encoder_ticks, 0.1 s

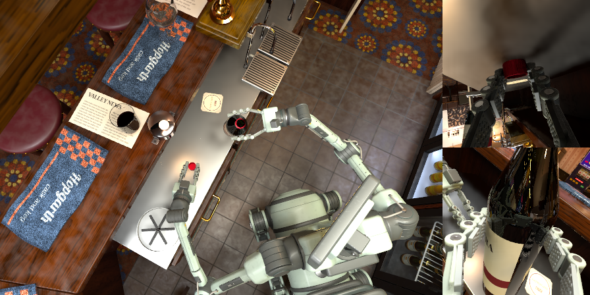R joints 53 3 -37 100 -108 59 -33, 543 223 215, 15 97 -17, 96 -10 26, 71. L joints -23 45 46 124 -98 71 157, 476 414 28, 74 -34 -57, 42 91 0, 31. Torso joints 271. Camera 224 349 1273, 23 -6 -97, -27 -96 -1
2655,2085,1624,3187,820,2716,1675,71,1792,2563,2567,3458,935,2860,3830,31,271

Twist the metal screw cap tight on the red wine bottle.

2643,2079,1627,3190,828,2713,1693,62,1802,2584,2586,3465,954,2876,3809,25,271
